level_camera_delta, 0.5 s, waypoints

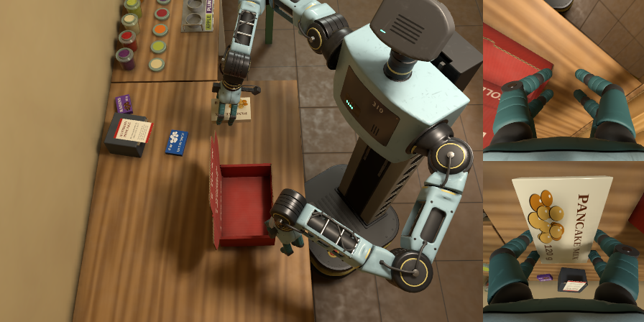R -84 1203 812, -21 98 0, 2 0 -100, 79, tips 19 -48 131, 19 48 131, -19 48 132, -19 -47 131. L 85 1202 383, 0 100 -1, 55 -1 -83, 32, tips 18 24 131, 19 -24 131, -19 -24 131, -19 25 131. Base. Camera 2184, -2 89 46, 100 3 0

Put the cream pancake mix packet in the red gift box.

R589495327500499498485t500507500i500487500m500489500r500512500 L500500500500500500501t500499500i500500500m500500500r500500500 B500500500
